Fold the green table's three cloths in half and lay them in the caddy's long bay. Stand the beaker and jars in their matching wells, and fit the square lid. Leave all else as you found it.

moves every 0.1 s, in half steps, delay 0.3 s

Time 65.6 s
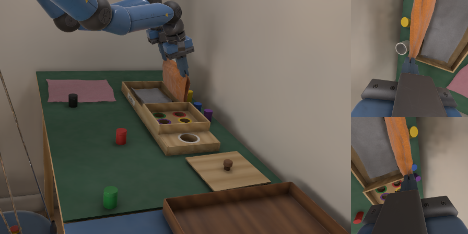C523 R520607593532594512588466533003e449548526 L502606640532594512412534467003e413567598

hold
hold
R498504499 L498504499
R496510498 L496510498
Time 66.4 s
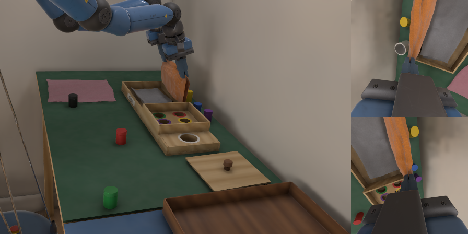C523 R519608593532594512588466533003e448548526 L502608640532594512412534467003e413567597

R495516497 L494518499
R494516499 L495518497
R494516499 L495516497
R493514496 L493514496
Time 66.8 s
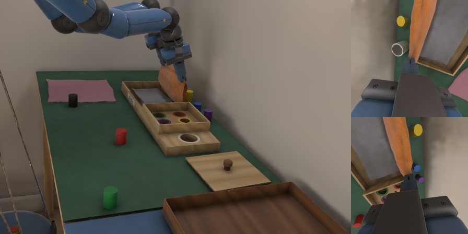C523 R518613593532594512588466533003e447550525 L501612640532594512412534467003e411568596

R491514496 L488514496
R488514496 L487514496
R485514495 L487514496
R483514494 L485514495
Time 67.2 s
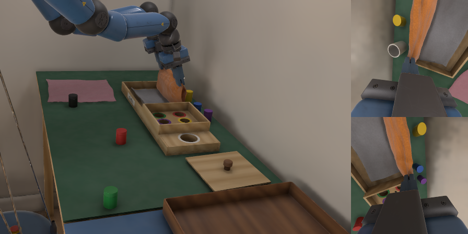C523 R516616592532594512588466533003e446551525 L499616639532594512412534467003e409570596

R483514494 L481514493
R483514494 L481514493
R479516492 L479516494
R476518490 L477518493
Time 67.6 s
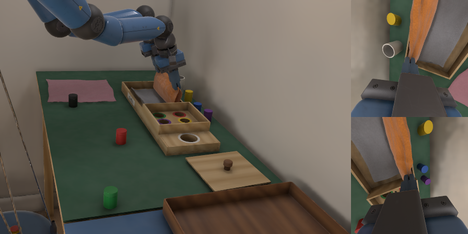C523 R513619591532594512588466533003e443555523 L495619638532594512412534467003e406572594

R474520489 L476518490
R474520489 L474520489
R478516491 L478516491
R483510494 L483512494
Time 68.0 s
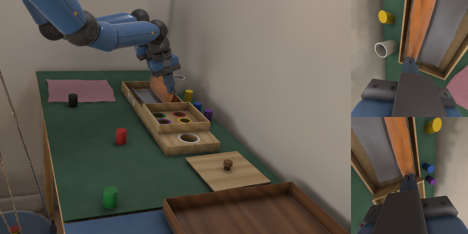C523 R509623589532594512588466533003e441558521 L491623636532594512412534467003e403574592

R490506497 L490506497
hold
hold
hold
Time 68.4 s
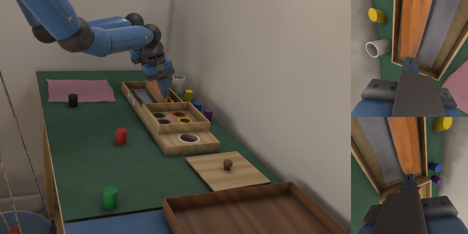C523 R504626588532594512588466533003e437562518 L487626635532594512412534467003e397577590

R495504497 L495504497
R489510495 L489510495
R483514494 L485514495
R483514494 L481514493
R483516494 L481516493
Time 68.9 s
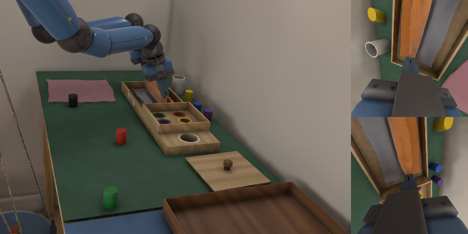C523 R503627587532594512588466533003e436563517 L486627634532594512412534467003e396577590

R481516493 L483516494
R481516493 L483516494
R483514494 L483514494
R485514495 L485514495
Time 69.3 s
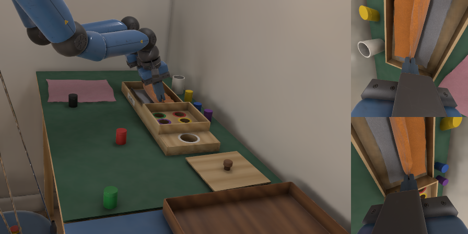C523 R500630586532594512588466533003e434565516 L483630633532594512412534467003e394578588

R487512496 L487514496
R487514496 L487514496
R487514496 L487514496
R487512496 L487512496
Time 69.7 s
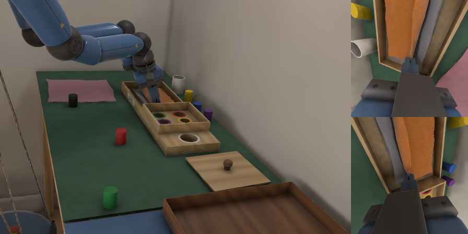C523 R496634585532594512588466533003e431568514 L479633632532594512412534467003e390580586

R488510496 L488510496
R491508496 L490508497
R493506496 L492506498
R496504498
